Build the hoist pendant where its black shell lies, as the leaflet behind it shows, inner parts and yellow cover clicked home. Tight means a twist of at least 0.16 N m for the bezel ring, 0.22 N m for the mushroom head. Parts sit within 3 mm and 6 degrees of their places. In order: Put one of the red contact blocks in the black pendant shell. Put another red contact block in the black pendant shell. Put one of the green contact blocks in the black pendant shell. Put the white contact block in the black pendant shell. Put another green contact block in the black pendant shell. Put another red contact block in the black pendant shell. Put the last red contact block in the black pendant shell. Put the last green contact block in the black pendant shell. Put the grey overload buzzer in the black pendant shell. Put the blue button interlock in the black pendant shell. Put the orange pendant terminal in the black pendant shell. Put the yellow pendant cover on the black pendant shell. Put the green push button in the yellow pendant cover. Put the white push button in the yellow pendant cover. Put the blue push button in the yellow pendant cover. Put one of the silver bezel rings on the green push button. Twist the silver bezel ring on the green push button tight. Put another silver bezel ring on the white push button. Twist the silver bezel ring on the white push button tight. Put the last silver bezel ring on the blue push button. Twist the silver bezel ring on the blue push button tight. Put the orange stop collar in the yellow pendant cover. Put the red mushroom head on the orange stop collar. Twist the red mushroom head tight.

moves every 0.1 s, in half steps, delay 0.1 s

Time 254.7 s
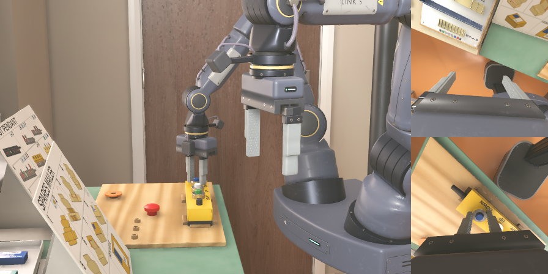C512 R492619646500600500569500428033e540499656 L522559461500600500465500594110e590499500

R502500501499526502500
hold
R502498501500500500500
hold
hold
R502500501500500500510
R502500501500500500508
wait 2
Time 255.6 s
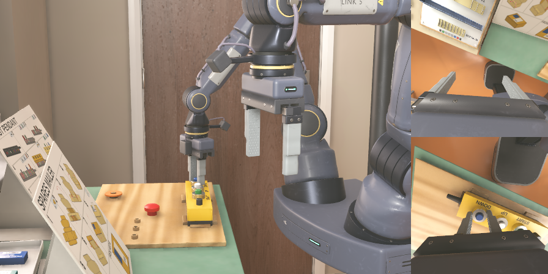C512 R492619646500600500552500415033e540499656 L522559461500600500465500594110e591499500

hold
R500498500
R500498500500492500500
R502498501500452500500
R502500501500410500500
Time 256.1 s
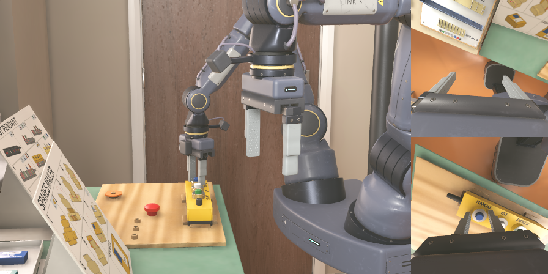C512 R492619646500600500558500418041e540499656 L522559461500600500465500594110e590499500

R502500501500388500500
R502498501500384500500
R502498501500380500500
R502498501500384500500
R502500501500382500500e500504513
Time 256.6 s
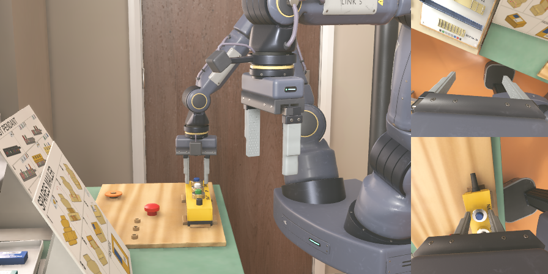C512 R492619646500600500600500507041e540499657 L522559461500600500465500594110e590499500

R502500501500382500500
R501500503500382500500
R500498500500384500500
R502498501500382500500
R502498501500384500500
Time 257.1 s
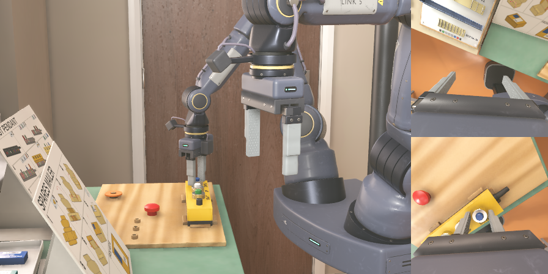C512 R492619646500600500541500591041e540500659 L522559461500600500465500594110e590499500

R502500501500382500500
R502500501500382500500
R502500501500382500500
R502498501500384500500
R502498501500384500500
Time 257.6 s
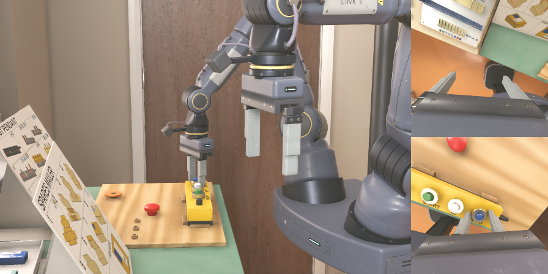C512 R492619646500600500439500580041e541500660 L522559461500600500465500594110e590499500

R502498501500382500500
R502498501500382500500
R500500500499382502500
R500500500499384502500
R502498501500384500500
